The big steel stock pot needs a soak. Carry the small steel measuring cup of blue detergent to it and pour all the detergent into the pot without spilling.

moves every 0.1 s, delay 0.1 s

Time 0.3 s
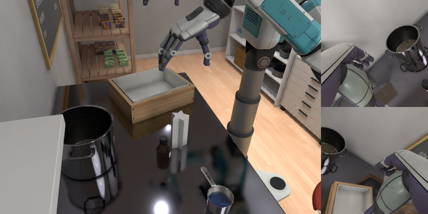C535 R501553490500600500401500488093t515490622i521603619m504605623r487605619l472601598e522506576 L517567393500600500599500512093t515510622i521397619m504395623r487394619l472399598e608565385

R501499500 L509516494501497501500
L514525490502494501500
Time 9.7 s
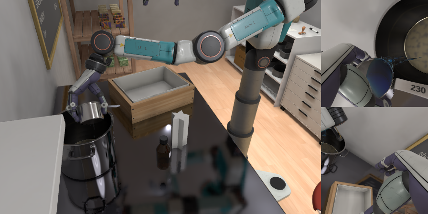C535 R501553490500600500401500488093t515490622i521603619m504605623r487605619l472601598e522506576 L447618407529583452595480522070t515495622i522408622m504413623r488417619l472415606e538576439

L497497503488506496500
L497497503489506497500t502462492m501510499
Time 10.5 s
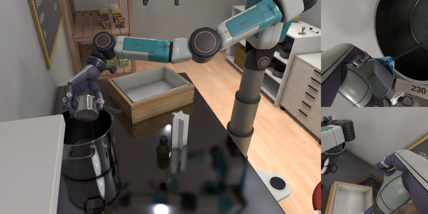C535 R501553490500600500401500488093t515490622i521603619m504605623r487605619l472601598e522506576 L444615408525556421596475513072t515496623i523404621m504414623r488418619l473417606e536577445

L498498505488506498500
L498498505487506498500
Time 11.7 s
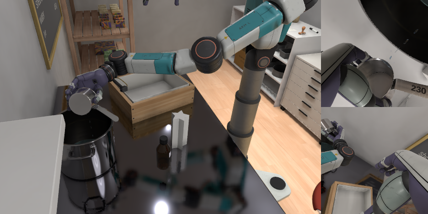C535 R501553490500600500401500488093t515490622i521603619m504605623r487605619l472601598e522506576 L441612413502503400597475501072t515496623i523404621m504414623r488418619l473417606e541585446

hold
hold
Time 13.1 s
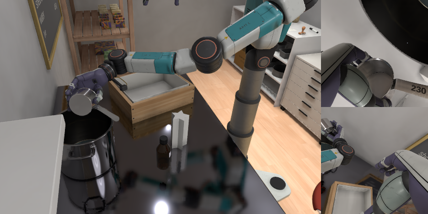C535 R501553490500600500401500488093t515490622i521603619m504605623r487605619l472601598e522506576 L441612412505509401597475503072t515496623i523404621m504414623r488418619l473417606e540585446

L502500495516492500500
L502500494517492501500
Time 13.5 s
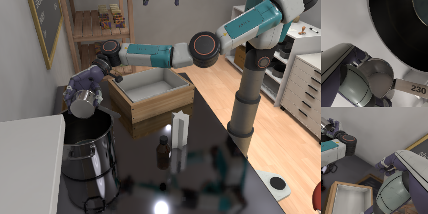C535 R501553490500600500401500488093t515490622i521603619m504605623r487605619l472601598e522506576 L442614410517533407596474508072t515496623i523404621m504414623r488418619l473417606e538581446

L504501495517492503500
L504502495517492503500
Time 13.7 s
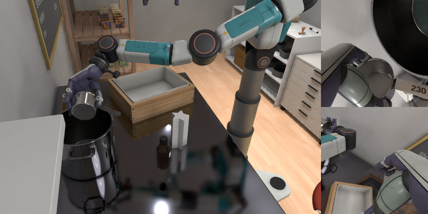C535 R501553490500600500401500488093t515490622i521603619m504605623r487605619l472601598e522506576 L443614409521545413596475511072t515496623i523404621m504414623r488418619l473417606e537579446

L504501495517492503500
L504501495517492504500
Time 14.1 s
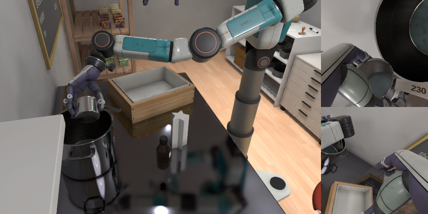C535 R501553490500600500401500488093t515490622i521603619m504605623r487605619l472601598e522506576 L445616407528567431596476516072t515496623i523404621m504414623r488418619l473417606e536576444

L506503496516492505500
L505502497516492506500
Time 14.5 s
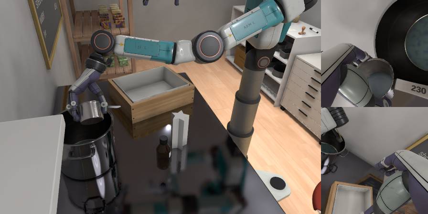C535 R501553490500600500401500488093t515490622i521603619m504605623r487605619l472601598e522506576 L447618407528584454595480522072t515496623i523404621m504414623r488418619l473417606e538577440

L507501498515492507500
L508500498515492508500
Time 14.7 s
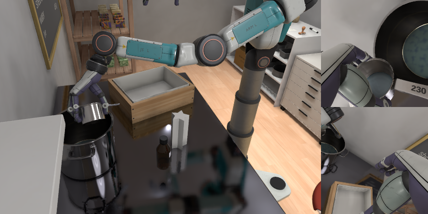C535 R501553490500600500401500488093t515490622i521603619m504605623r487605619l472601598e522506576 L448619407526590466595483526072t515496623i523404621m504414623r488418619l473417606e540579437

L509501497515491509500
L512500497515491509500e517517487
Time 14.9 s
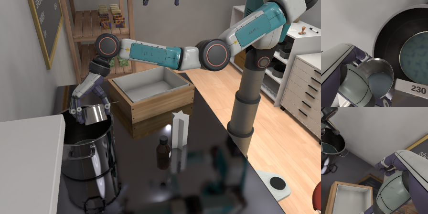C535 R501553490500600500401500488093t515490622i521603619m504605623r487605619l472601598e522506576 L450619407522595478594485530072t515496623i523404621m504414623r488418619l473417606e542581435

L514499497514492509500
L517499496513491510500
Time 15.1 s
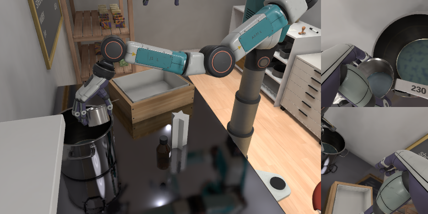C535 R501553490500600500401500488093t515490622i521603619m504605623r487605619l472601598e522506576 L452619407516598490593489535072t515496623i523404621m504414623r488418619l473417606e546585433

L520500495513491510500
L526500492512490510500
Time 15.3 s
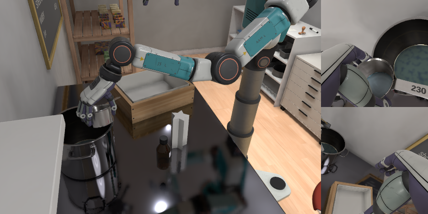C535 R501553490500600500401500488093t515490622i521603619m504605623r487605619l472601598e522506576 L455619406508600501591492541072t515496623i523404621m504414623r488418619l473417606e551591431

L532501489512490510500
L540502485511489510500
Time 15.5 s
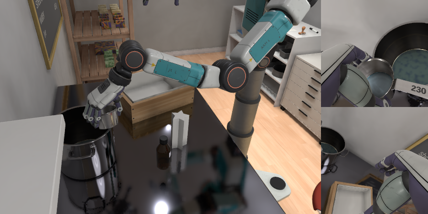C535 R501553490500600500401500488093t515490622i521603619m504605623r487605619l472601598e522506576 L460619405500599511588495547072t515496623i523404621m504414623r488418619l473417606e558597429

L547504482509488509500
L550507481506488506500
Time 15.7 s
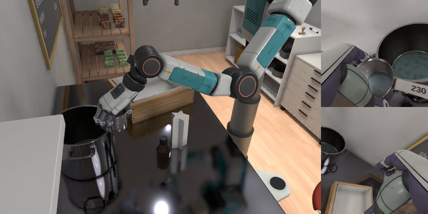C535 R501553490500600500401500488093t515490622i521603619m504605623r487605619l472601598e522506576 L468620402490598519584498554072t515496623i523404621m504414623r488418619l473417606e567603428

L551509480504489504500
L550512480503490502500
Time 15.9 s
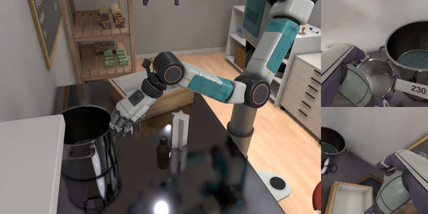C535 R501553490500600500401500488093t515490622i521603619m504605623r487605619l472601598e522506576 L479621398483596522579500561072t515496623i523404621m504414623r488418619l473417606e578610428

L549514479501491500500
L548517479500491499500
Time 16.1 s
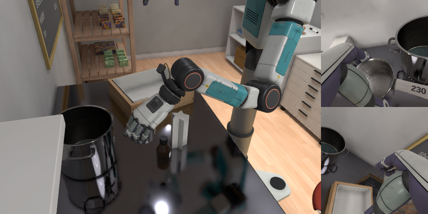C535 R501553490500600500401500488093t515490622i521603619m504605623r487605619l472601598e522506576 L491624394478595523574501568072t515496623i523404621m504414623r488418619l473417606e588614428

L548519479500491499500
L547521480500491499500
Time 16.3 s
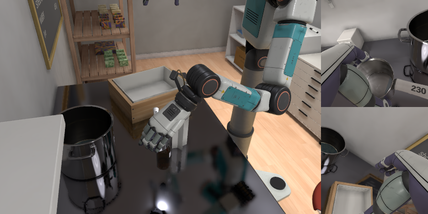C535 R501553490500600500401500488093t515490622i521603619m504605623r487605619l472601598e522506576 L501627389477595521569500573072t515496623i523404621m504414623r488418619l473417606e597616429

L546523481500491500500
L544525481500492500500
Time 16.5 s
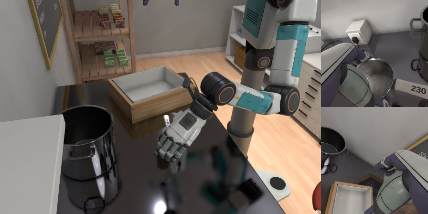C535 R501553490500600500401500488093t515490622i521603619m504605623r487605619l472601598e522506576 L512632385476595520564500577072t515496623i523404621m504414623r488418619l473417606e606619431

L543527481500492499500
L542530482500493499500
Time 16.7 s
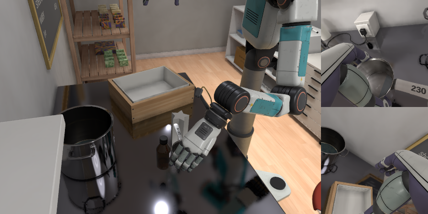C535 R501553490500600500401500488093t515490622i521603619m504605623r487605619l472601598e522506576 L524639379474595518557500582072t515496623i523404621m504414623r488418619l473417606e617620435

L540534483500493500500
L536537484500494500500
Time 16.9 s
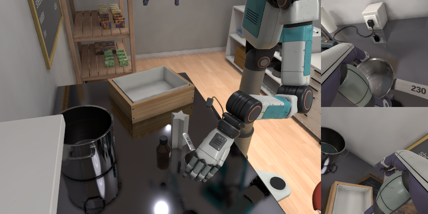C535 R501553490500600500401500488093t515490622i521603619m504605623r487605619l472601598e522506576 L531644377474595517554500584072t515496623i523404621m504414623r488418619l473417606e621621437

L532540486500495500500
L525539489
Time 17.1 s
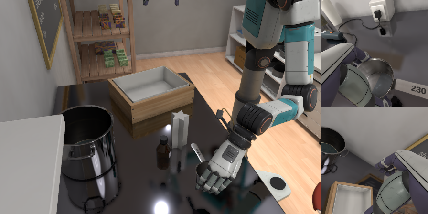C535 R501553490500600500401500488093t515490622i521603619m504605623r487605619l472601598e522506576 L540653373473595516550500587072t515496623i523404621m504414623r488418619l473417606e626621440

L518536493
L510528496
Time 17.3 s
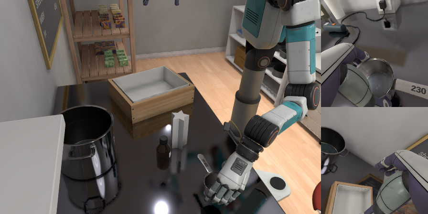C535 R501553490500600500401500488093t515490622i521603619m504605623r487605619l472601598e522506576 L545662370472595515548500588072t515496623i523404621m504414623r488418619l473417606e629621442

L505520498
R500500501 L502514500
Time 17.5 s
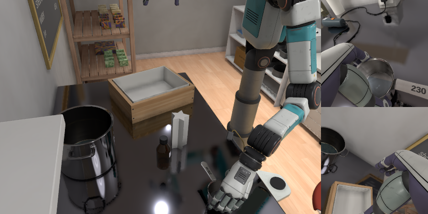C535 R501553490500600500401500488093t515490622i521603619m504605623r487605619l472601598e522506576 L548668369472595515548500588072t515496623i523404621m504414623r488418619l473417606e630621443

L501510500
L500505500
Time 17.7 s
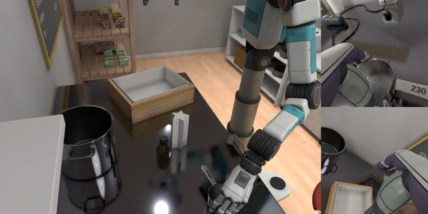C535 R501553490500600500401500488093t515490622i521603619m504605623r487605619l472601598e522506576 L548672369473595515548500588072t515496623i523404621m504414623r488418619l473417606e630621443

hold
hold
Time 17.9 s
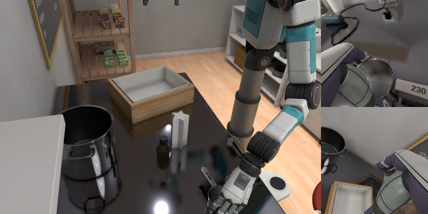C535 R501553490500600500401500488093t515490622i521603619m504605623r487605619l472601598e522506576 L548673369472595515548500588072t515496623i523404621m504414623r488418619l473417606e630621443

hold
Lt501480498i499513502m500505499
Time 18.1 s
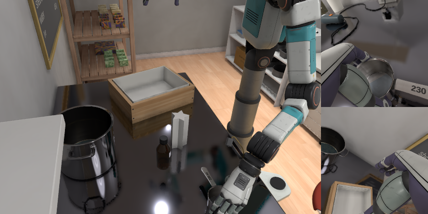C535 R501553490500600500401500488093t515490622i521603619m504605623r487605619l472601598e522506576 L548673369472595515548500588072t515496623i523404621m504414623r488418619l473417606e630621443

Lt499500500i499500500m499500500r499500500
Lt500501500i500499500m500499500r500499500l500499500
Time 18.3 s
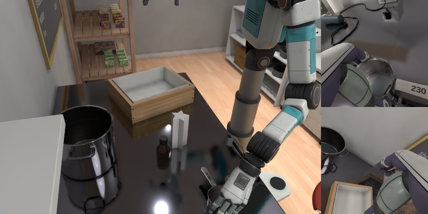C535 R501553490500600500401500488093t515490622i521603619m504605623r487605619l472601598e522506576 L548673369473595515548500588072t515496623i523404621m504414623r488418619l473417606e630621443

hold
Lt501500500i500501500m501499500r501498500l500498500
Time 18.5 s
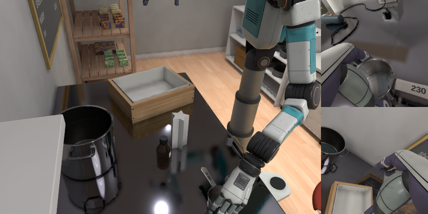C535 R501553490500600500401500488093t515490622i521603619m504605623r487605619l472601598e522506576 L548673369472595515548500588076t515498623i522401621m503413623r487418620l473417606e630621443

Li500501500m500499500r500498500l500498499
Lt500504499i500497499m500495500r500494500l500495498
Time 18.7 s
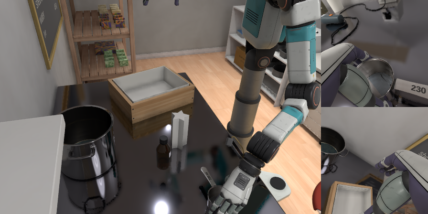C535 R501553490500600500401500488093t515490622i521603619m504605623r487605619l472601598e522506576 L548673369472595515548500588077t515499623i523401621m504412623r488417620l472416606e630621443

Lt500508499i499494498m500489500r500489500l500490496
Lt500509499i499494498m500489500r500488500
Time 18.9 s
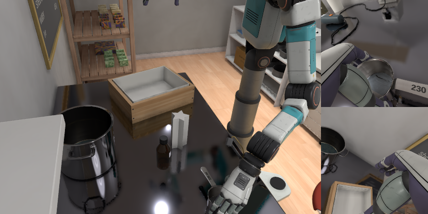C535 R501553490500600500401500488093t515490622i521603619m504605623r487605619l472601598e522506576 L548673369472595515548500588079t515500623i523401620m504411623r488415620l472414605e630621443

Lt500504500i499497499m500493500l500492497
L501496500t500501500i499500500m500495500r500492500l499493497
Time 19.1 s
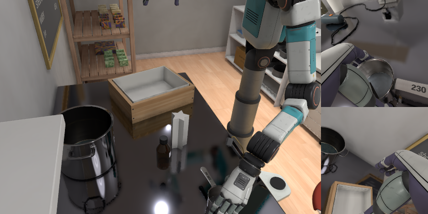C535 R501553490500600500401500488093t515490622i521603619m504605623r487605619l472601598e522506576 L548673369472595515548500588091t515506622i522396619m504403623r488407620l472407603e630621443

L503491499t500503500m500494500r500492500l499493496
L505483497r500495500
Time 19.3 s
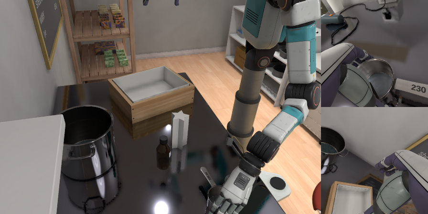C535 R501553490500600500401500488093t515490622i521603619m504605623r487605619l472601598e522506576 L549673369473595515548500588093t515507622i522396619m504400623r488402620l472404601e630621443

L506474496
L508464496r500498500
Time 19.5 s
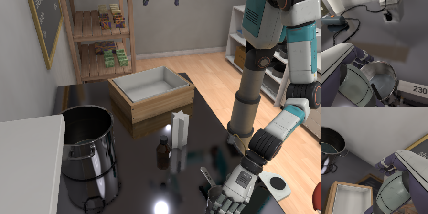C535 R501553490500600500401500488093t515490622i521603619m504605623r487605619l472601598e522506576 L549669369472595515548500588093t515509622i521396619m504396623r488397620l471399599e631621442

L510455495
L509452495r500498500
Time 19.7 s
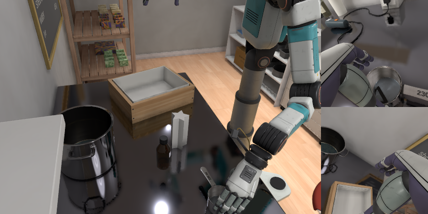C535 R501553490500600500401500488093t515490622i521603619m504605623r487605619l472601598e522506576 L551661368473595515547500588093t515510622i521396619m504395623r487397620l471399598e633620441

L507456496r500499500
L504465498
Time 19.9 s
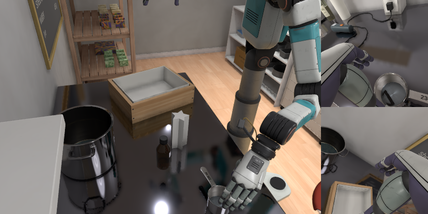C535 R501553490500600500401500488093t515490622i521603619m504605623r487605619l472601598e522506576 L553651366472595514547500588093t515510622i521396619m504395623r487395620l471398598e636618438

L502476499
L501487500
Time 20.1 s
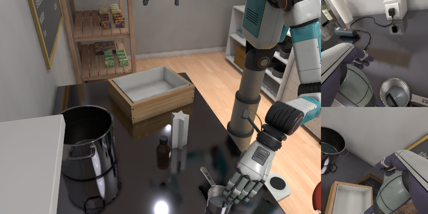C535 R501553490500600500401500488093t515490622i521603619m504605623r487605619l472601598e522506576 L554643366473595515547500588093t515510622i521396619m504395623r487395620l471398598e637617436

L500495500
hold
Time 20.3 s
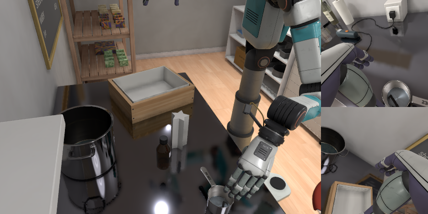C535 R501553490500600500401500488093t515490622i521603619m504605623r487605619l472601598e522506576 L555640366473595515547500588093t515510622i521396619m504395623r487395620l471398598e637616435

hold
hold
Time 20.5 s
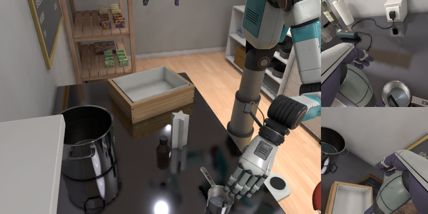C535 R501553490500600500401500488093t515490622i521603619m504605623r487605619l472601598e522506576 L554639366473595515547500588093t515510622i521396619m504395623r487395620l471398598e637616435

hold
hold
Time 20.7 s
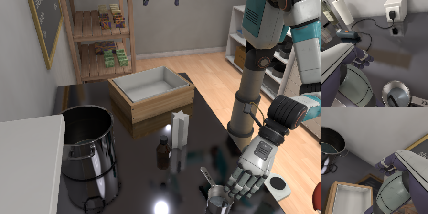C535 R501553490500600500401500488093t515490622i521603619m504605623r487605619l472601598e522506576 L554639366473595515548500588093t515510622i521396619m504395623r487395620l471398598e637616435

hold
hold
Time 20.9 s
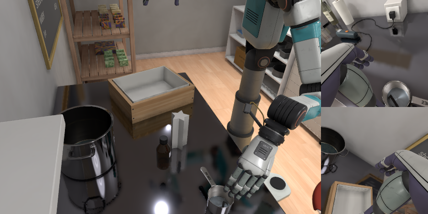C535 R501553490500600500401500488093t515490622i521603619m504605623r487605619l472601598e522506576 L554639366473595515548500588093t515510622i521396619m504395623r487395620l471398598e637616435

hold
hold
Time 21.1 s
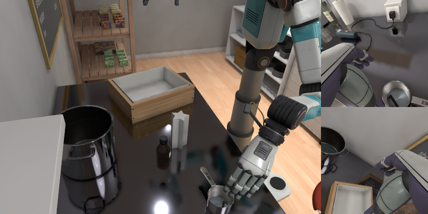C535 R501553490500600500401500488093t515490622i521603619m504605623r487605619l472601598e522506576 L554639366473595515548500588093t515510622i521396619m504395623r487395620l471398598e637616435

hold
hold
